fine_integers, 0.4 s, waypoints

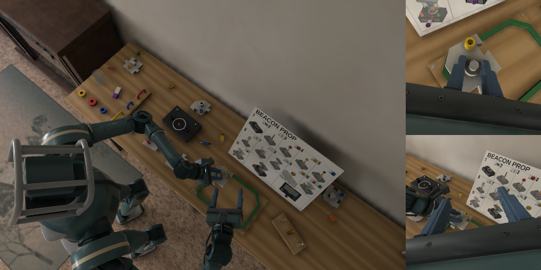R 511 -209 336, 56 77 -31, 82 -47 32, 76. L 549 -84 83, 67 -22 -71, -32 -95 -1, 25. Base. Camera 354 -362 1324, 16 36 -92, 91 -43 -1
51149,-20940,33598,-18382,-13687,-15936,7600,54893,-8372,8337,27621,-4514,11474,2466,0,0,0

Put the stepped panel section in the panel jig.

51143,-20946,33633,-18383,-13687,-15933,7600,54896,-8368,7838,27607,-4555,11441,0,-7,-15,-1
